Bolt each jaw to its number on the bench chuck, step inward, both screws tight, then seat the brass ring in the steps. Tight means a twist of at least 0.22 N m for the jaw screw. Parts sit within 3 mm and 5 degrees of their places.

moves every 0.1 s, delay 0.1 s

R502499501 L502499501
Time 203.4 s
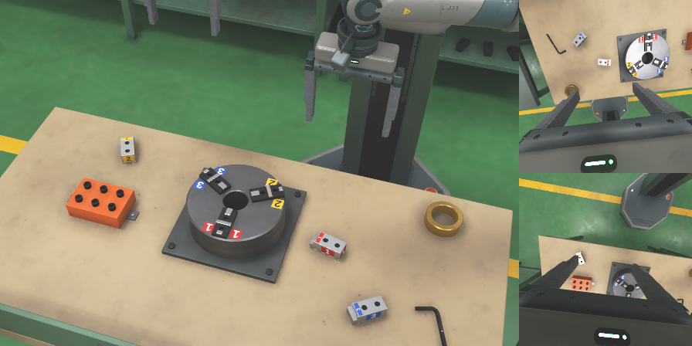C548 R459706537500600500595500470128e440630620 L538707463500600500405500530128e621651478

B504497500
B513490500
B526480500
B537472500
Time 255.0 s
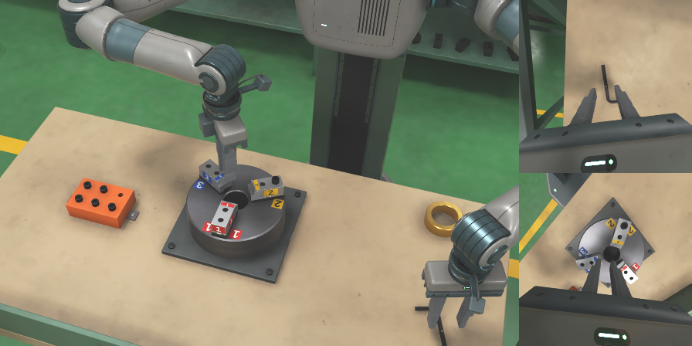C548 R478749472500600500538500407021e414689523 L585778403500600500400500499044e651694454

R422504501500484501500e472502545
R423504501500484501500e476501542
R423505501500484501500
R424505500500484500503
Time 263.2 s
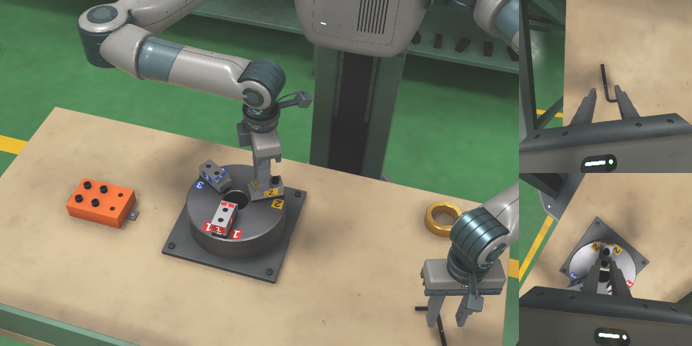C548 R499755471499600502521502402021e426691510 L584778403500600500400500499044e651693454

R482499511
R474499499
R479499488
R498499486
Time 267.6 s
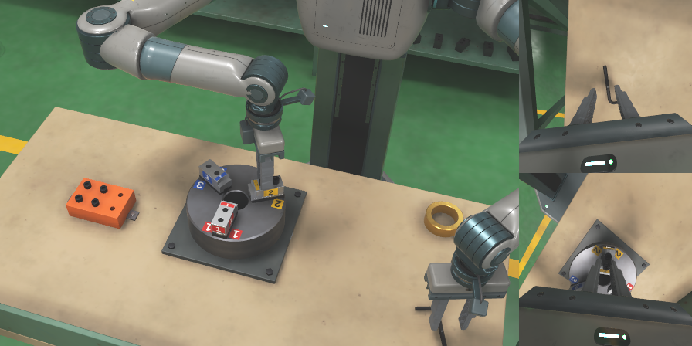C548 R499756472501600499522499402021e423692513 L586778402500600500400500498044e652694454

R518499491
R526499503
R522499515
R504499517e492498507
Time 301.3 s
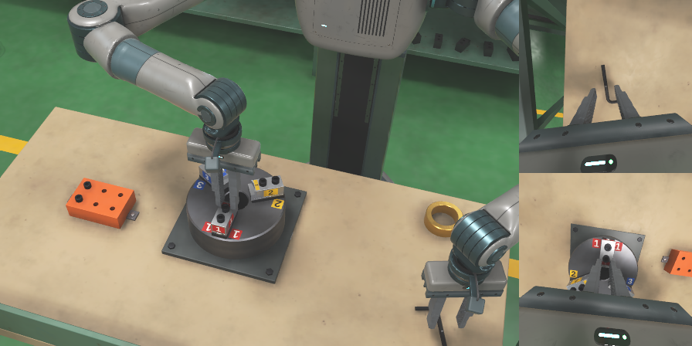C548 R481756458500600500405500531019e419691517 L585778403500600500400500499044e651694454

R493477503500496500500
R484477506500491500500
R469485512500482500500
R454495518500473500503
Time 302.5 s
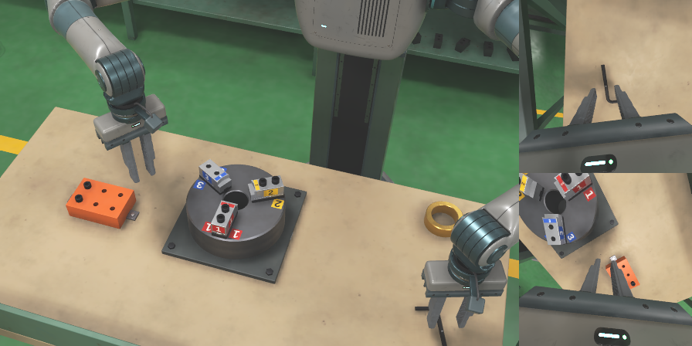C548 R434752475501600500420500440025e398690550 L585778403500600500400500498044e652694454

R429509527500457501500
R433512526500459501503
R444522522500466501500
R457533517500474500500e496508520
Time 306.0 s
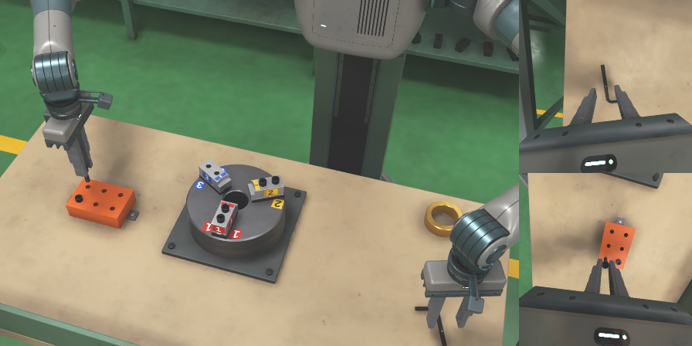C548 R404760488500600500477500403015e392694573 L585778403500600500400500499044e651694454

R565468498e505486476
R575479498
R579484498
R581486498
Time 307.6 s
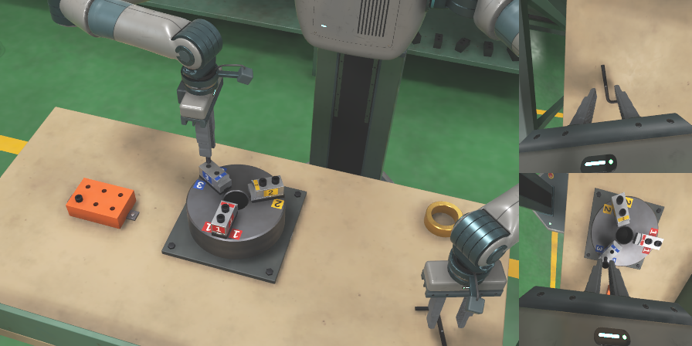C548 R471745485500600500477500403015e405686537 L585778403500600500400500499044e651694454

hold
hold
hold
R499500502
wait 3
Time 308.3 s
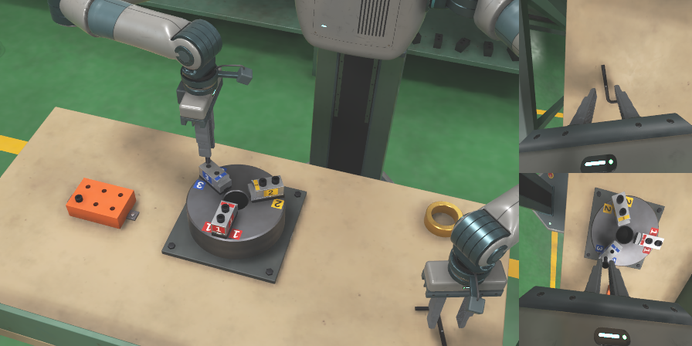C548 R470745485500600500477500403015e405686538 L585778403500600500400500498044e651694454

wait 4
R501505500
R501511500
R501517500
R501520501
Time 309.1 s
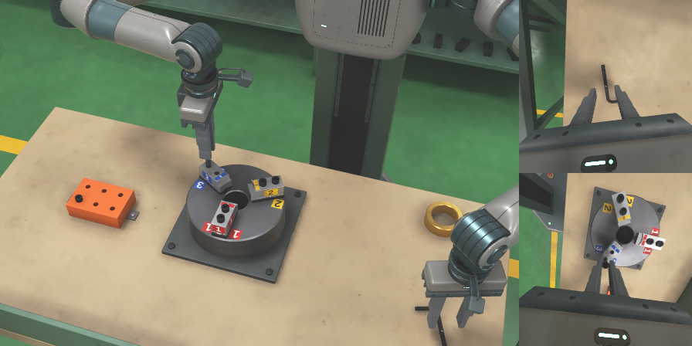C548 R470748485500600500477500403015e405687537 L585778403500600500400500499044e651694454

R500520501e500510499
R500518501500503500500e499507500
R500512501499517500500
R500507502500533500500
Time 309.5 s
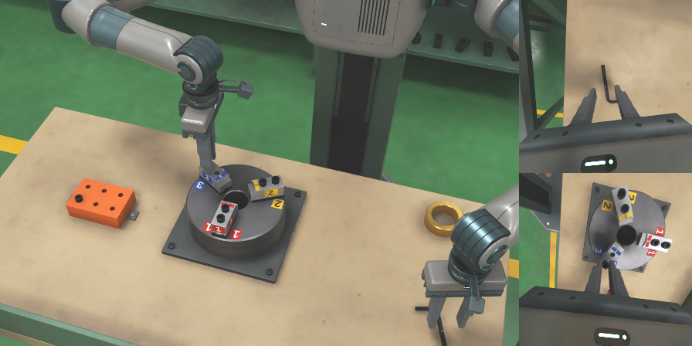C548 R470754484500600500475500403015e404690537 L585778403500600500400500499044e651693454

R501501501500545500500
R500501501500547500500
R500501501500535500500
hold
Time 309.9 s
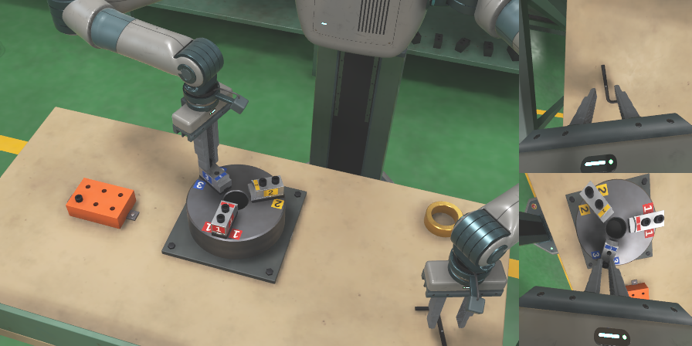C548 R471755485500600500434500425016e404691538 L585778403500600500400500499044e651693454

hold
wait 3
R500499501
hold
hold
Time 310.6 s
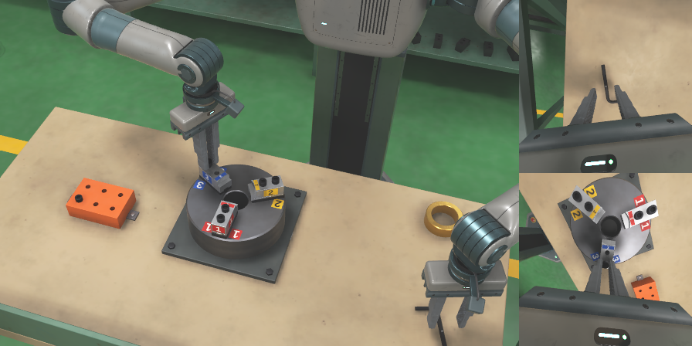C548 R471755485500600500426500433016e404691538 L585778403500600500400500499044e651693454

hold
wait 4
R500499501500500500510
R500500501500500500503
R498500501
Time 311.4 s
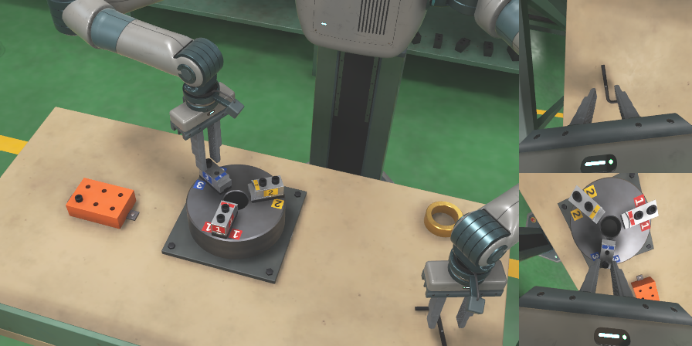C548 R470755485500600500426500433026e404691538 L585778403500600500400500499044e651693454

R491500503
R486499501
R495499492
R507499483
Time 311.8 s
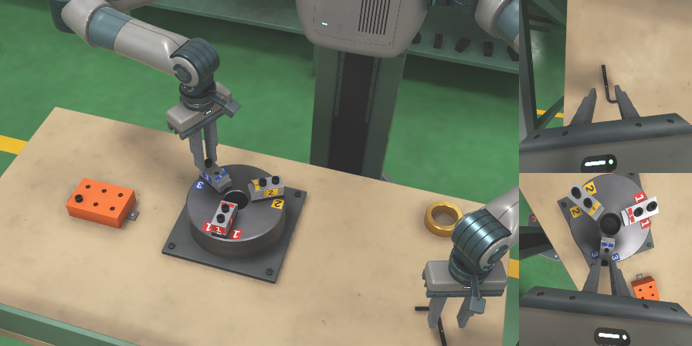C548 R469755485500600501426501432021e403691539 L585778403500600500400500498044e651693454

R518499488
R518499501
R505499517
R490499526
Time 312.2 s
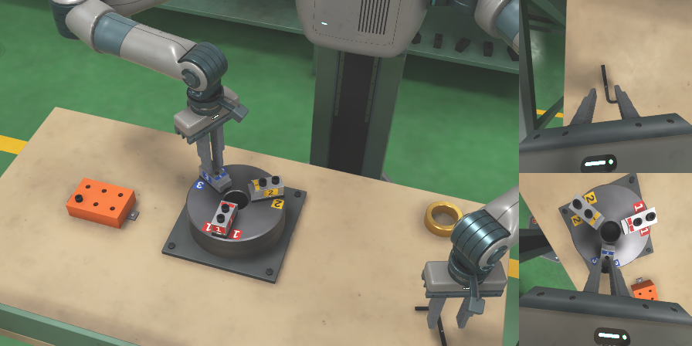C548 R473755483500600501426500433020e406691535 L585778402500600500400500499044e651693454

R479499518
R481499503
R496499485
R512500476
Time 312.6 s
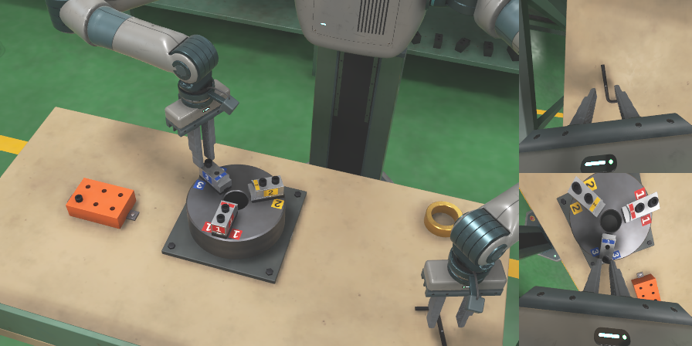C548 R468755487500600500426500432020e403692541 L585777403500600500400500498044e652693454

R521501483e514499475
R520501499e507496486
R505500517e496498507
R489499527e487499522
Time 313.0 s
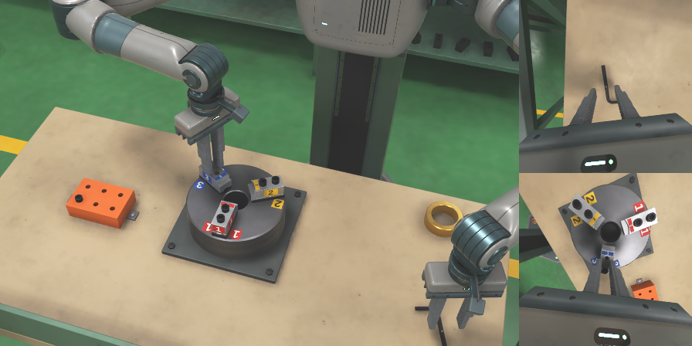C548 R473756482500600501426500433020e406691535 L585779402500600500400500499044e651693454

R479499519
R480499504
R496499485
R512500476
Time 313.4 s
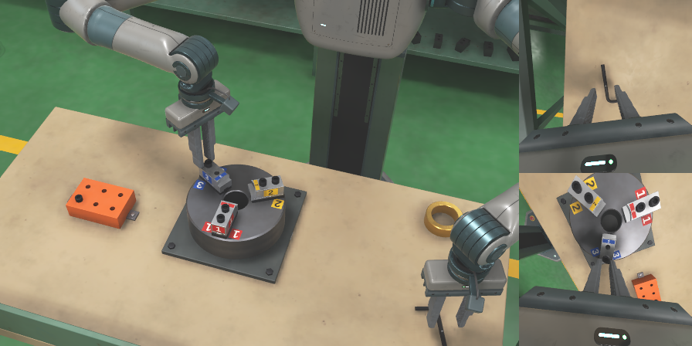C548 R468755487500600500426500432020e403691541 L585777403500600500400500498044e652693454

R522501483
R521500498
R505500517
R489499526
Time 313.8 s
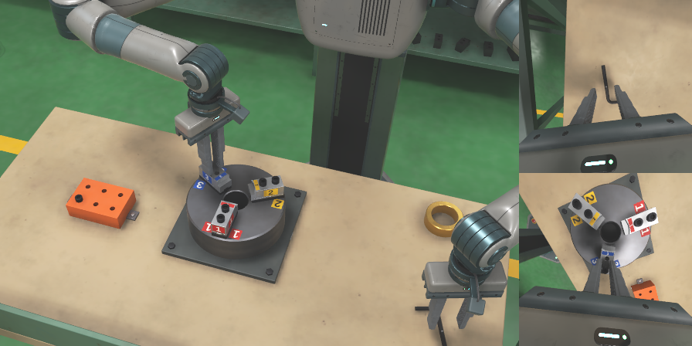C548 R473756482500600501426500433020e406692535 L585778402500600500400500499044e651694454

R479499519
R481499504
R496499485
R511500476
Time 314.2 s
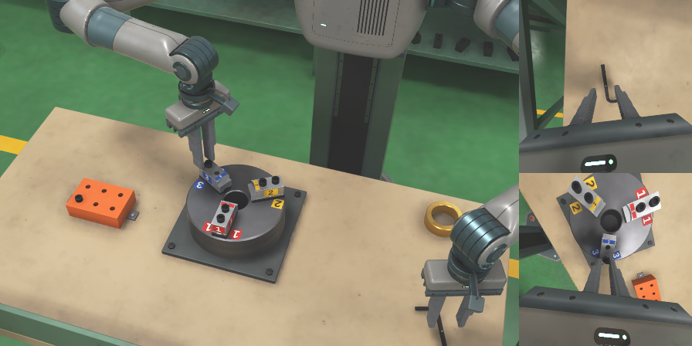C548 R468756487500600500426500432020e403692541 L585777403500600500400500498044e652693454

R521501483
R520501499
R505501517e496497506
R489500526
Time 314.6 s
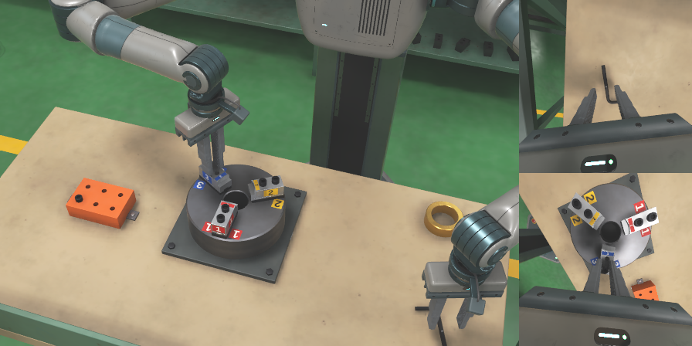C548 R473756482500600501426500433020e406693535 L585778402500600500400500499044e651694454

R479499519
R481499503
R496498485
R511499476
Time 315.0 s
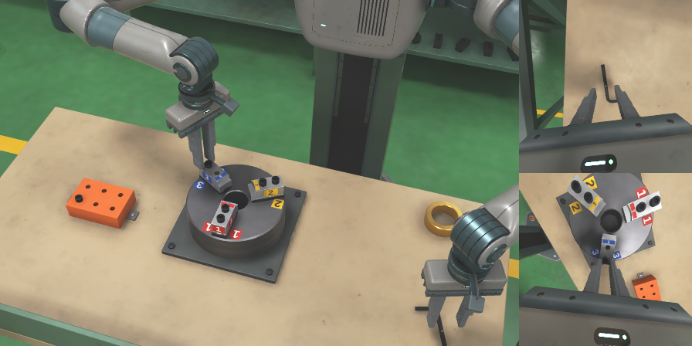C548 R468756487500600500426500432020e403692541 L585777403500600500400500498044e652694454

R521500483
R520499499
R505499517
R489498526
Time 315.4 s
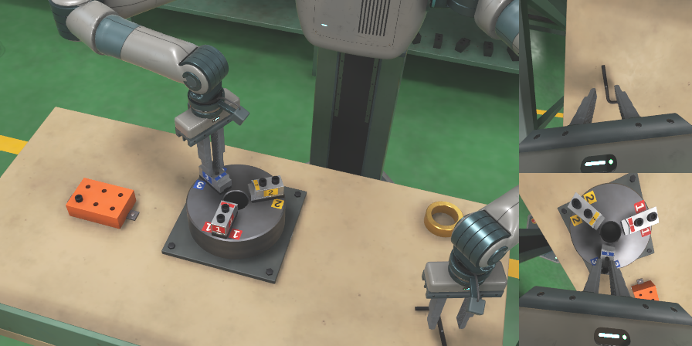C548 R473757482500600501426500433021e406692535 L585778402500600500400500499044e651694454

R479498519
R480498504
R495499486
R511500476
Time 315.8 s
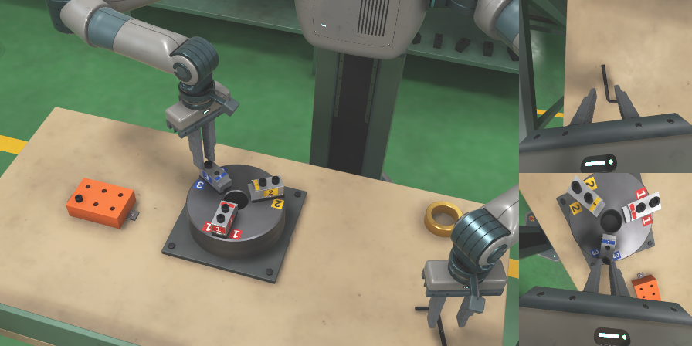C548 R468756487500600500426500432020e403692541 L585777403500600500400500498044e652694454

R521500483e515498474
R521500497
R507500515
R491500526
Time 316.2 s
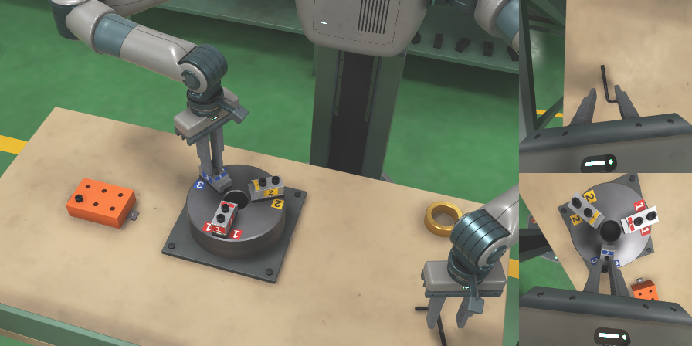C548 R473756483500600501426500432020e406692535 L585778402500600500400500499044e651693454

R479499519
R479499505
R494499488
R511499477
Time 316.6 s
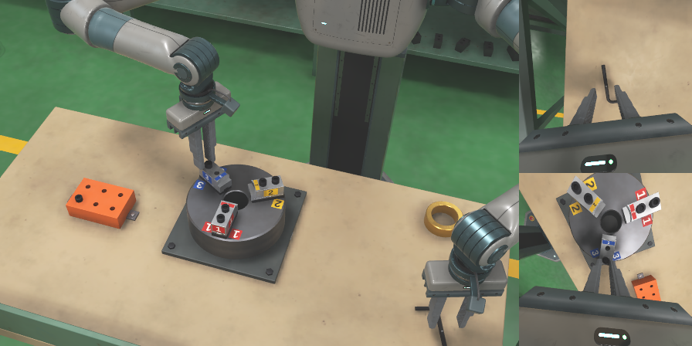C548 R468756486500600500426500432020e403692541 L585777403500600500400500498044e652693454

R521500483
R521500497
R506499515498501500500
R491498527
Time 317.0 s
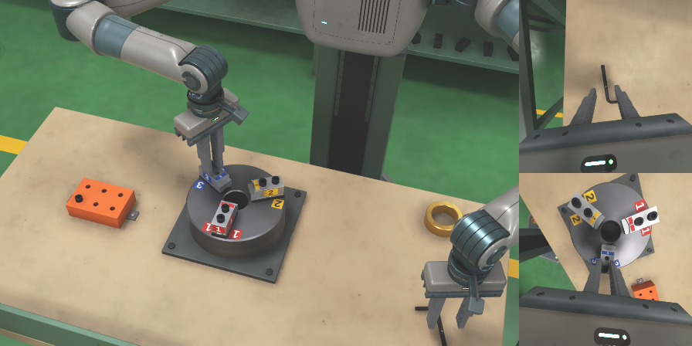C548 R473757483500600501426501433020e406693535 L585778402500600500400500499044e651693454

R484498523e487497523
R485498515
R491499507
hold
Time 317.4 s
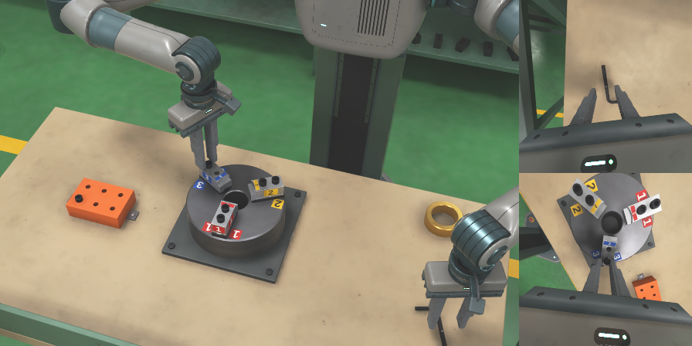C548 R469756487500600499426499433019e403692541 L585778403500600500400500498044e652693454

hold
hold
hold
hold
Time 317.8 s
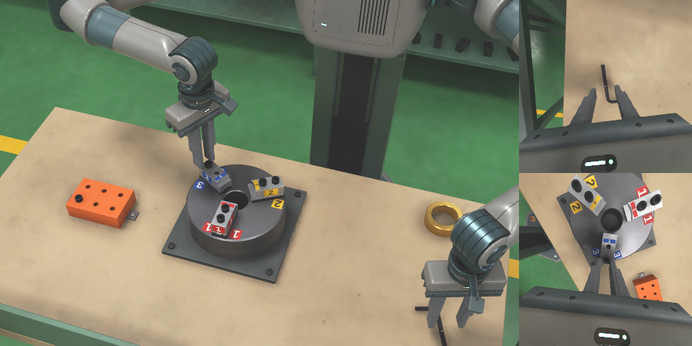C548 R468756487500600500426500433019e402692542 L585778403500600500400500499044e651694454

hold
hold
R501498501
hold
hold
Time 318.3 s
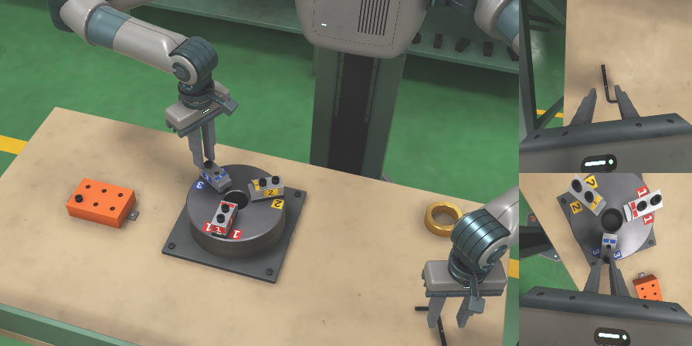C548 R468756487500600500426500433019e402692541 L585778403500600500400500499044e651694454

hold
R500492501
R499484501
R494479500500498500500
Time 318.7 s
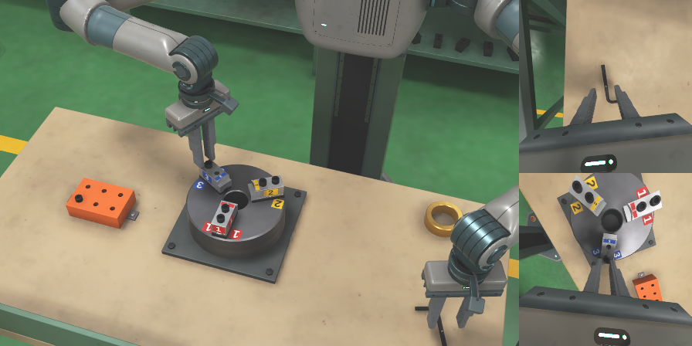C548 R468755487500600500426500433019e402691541 L585778403500600500400500499044e651694454

R486479499500496500503
R471488497500493500500
R456499495500489500500
R442509494500486500500
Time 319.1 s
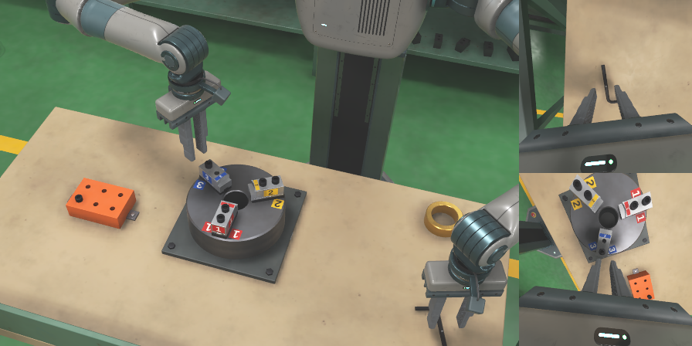C548 R462749486500600500430500429022e401689544 L585778403500600500400500499044e651694454

R434514493500484500500
R429516492500483501500e489506530
R428516491500482501504
R427516491499482501500
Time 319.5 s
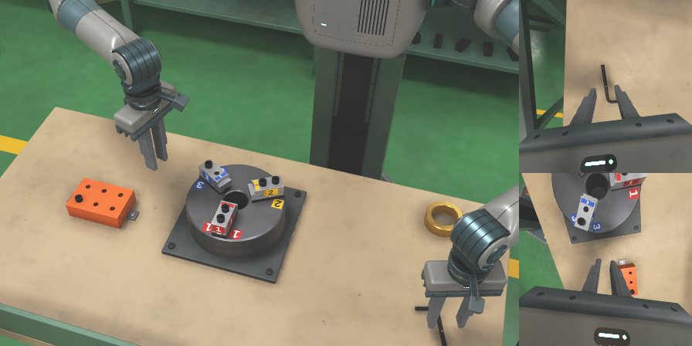C548 R441754484501600501444501417022e397691555 L585778403500600500400500499044e651694454

R427516492499482501500
R427516492499482501500
R430516491499482501500
R438518493500484501500
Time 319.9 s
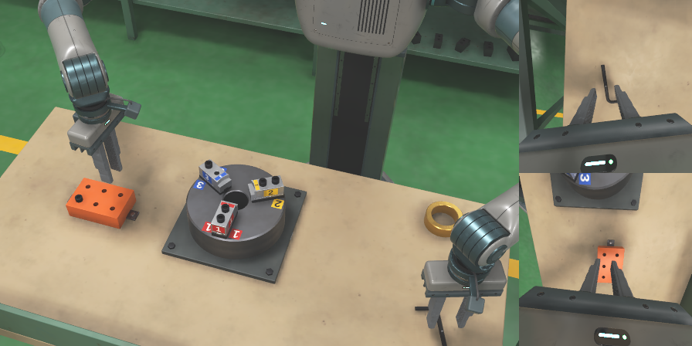C548 R416760481501600500462501407026e394693563 L585778403500600500400500499044e651693454

R450521494500487501503
R467526496499491501500
R482531497
R493530499499498501500e502510494
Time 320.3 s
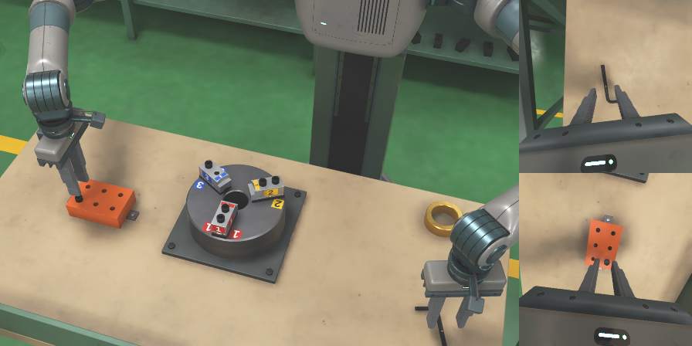C548 R400768479501600500476501403029e394696564 L585778403500600500400500499044e651693454

R498525500e502507493
R501515500
hold
R501501501
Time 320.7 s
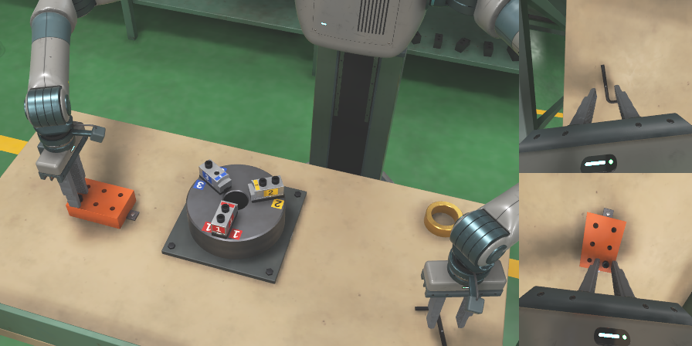C548 R399776478500600500477500403029e394698563 L585778403500600500400500499044e651693454

hold
hold
R501499501500500500471
hold
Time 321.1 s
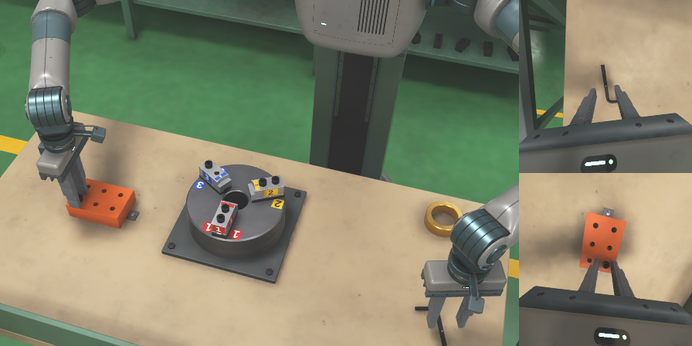C548 R399776478500600500477500403027e394698563 L585778403500600500400500499044e651693454

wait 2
R501494501
R501487501
R501471501
R503454501
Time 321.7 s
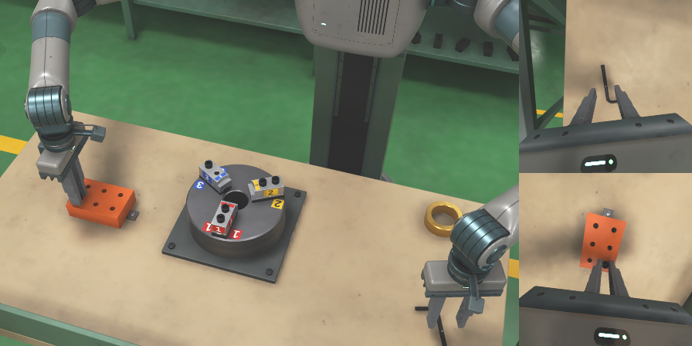C548 R399775478500600500477500403015e394698563 L585778403500600500400500499044e651693454

R509440500
R519435501
R535441501
R551453502
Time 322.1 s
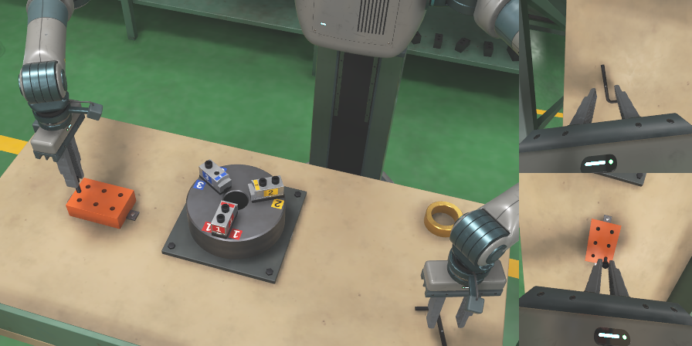C548 R401758478500600500476500403015e394692564 L585778403500600500400500499044e651693454

R563467502e505487483
R571479503e507491477
R576487503e508492475
R578492503
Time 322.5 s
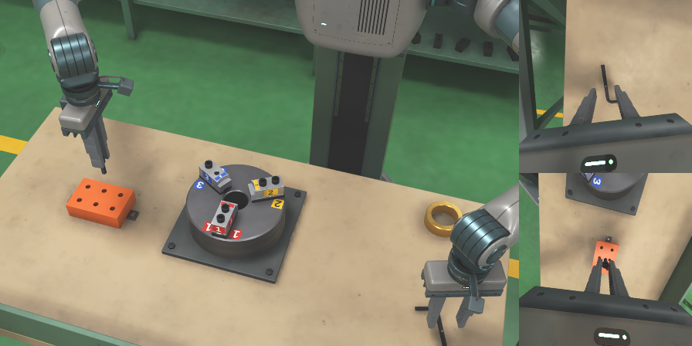C548 R419745478499600500476499403015e395688560 L585778403500600500400500499044e651693454

R578493503
R578493503
R578494503
R578494503
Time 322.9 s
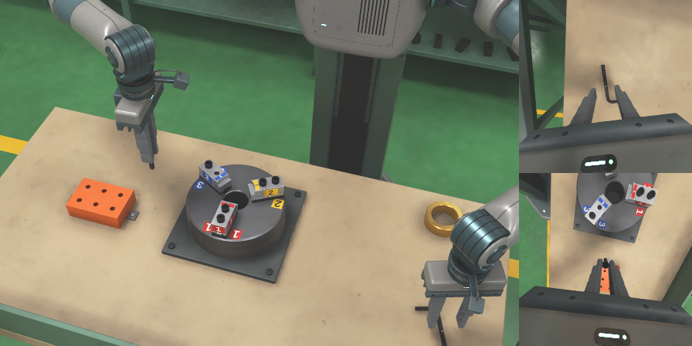C548 R445743479499600500476500403015e399686550 L585778403500600500400500498044e651694454

R571495503e523495456
R559498503e522494462
R542504502
R525511502
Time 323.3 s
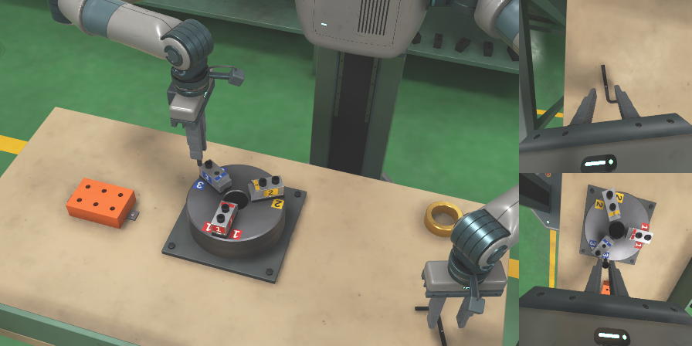C548 R469741479499600500477500403015e406684535 L585778403500600500400500499044e651693454

R512512501
R504509502
hold
hold
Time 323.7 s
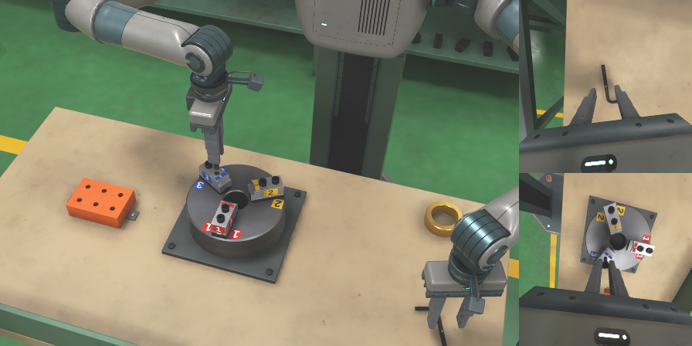C548 R475745480500600500476500403015e408685531 L585778403500600500400500499044e651693454

R500499501
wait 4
R499500501
hold
hold
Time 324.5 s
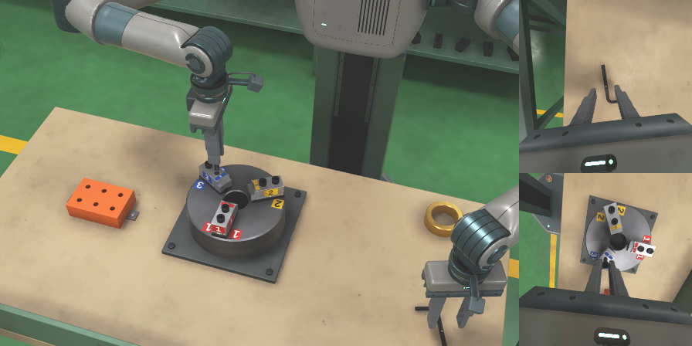C548 R475745480500600500477500403015e408685531 L585778403500600500400500498044e651693454

R500499501
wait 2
R501504501
R501510501
R501517501
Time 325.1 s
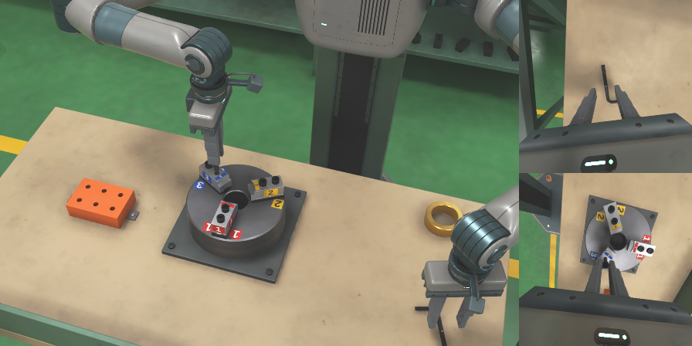C548 R475746480500600500476500403015e408686531 L585778403500600500400500499044e651693454

R500521501
R500521501
R500518501500503500500
R500511501500517500500
